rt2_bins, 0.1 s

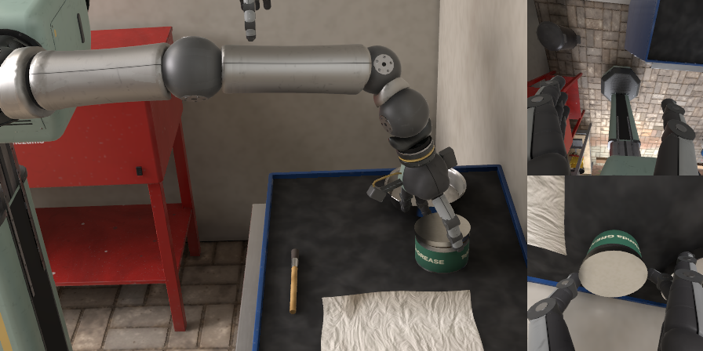R 797 -285 69, 27 5 -96, -37 93 -6, 89, tips 0 -57 145, 23 88 141, 0 50 147, -23 88 141. L 473 109 297, 0 0 -100, 0 -100 0, 126, tips 0 76 145, 23 -74 147, 0 -74 147, -23 -74 147. Camera 638 -1482 953, -9 84 -54, 100 6 -8

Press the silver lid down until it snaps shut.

0 128 127 127 131 130 128 105 128 128 128 128 128 128 128 128 128 128 128 128 128 128 128 128 128 128 0 128 128 128 128 128 128 128 128 128 128 128 128
